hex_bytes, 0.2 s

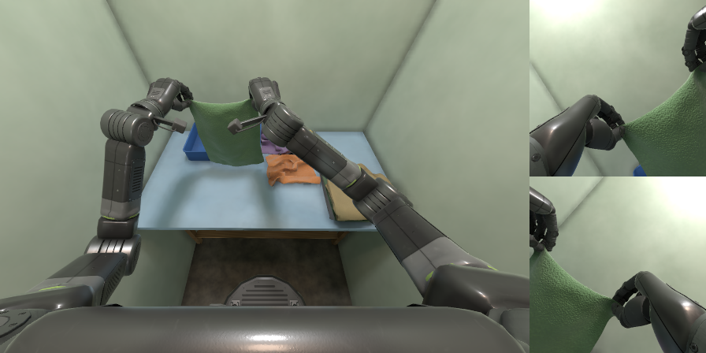R -33 292 527, -20 68 71, -19 -74 65, 0, tips 16 46 121, 19 62 126, 4 59 126, -13 52 122, -27 53 110. L -241 293 526, 13 67 73, -12 74 -66, 0, tips 18 -46 122, 21 -59 126, 4 -56 126, -13 -49 122, -27 -52 110. Base. Head 0 52. Camera 665, 0 79 61, 100 0 0

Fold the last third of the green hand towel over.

800800800800800800FFF800800800800800800800800800800800800800800800800800800800800800FFF800800800800800800800800800800800800800800800800800800800800
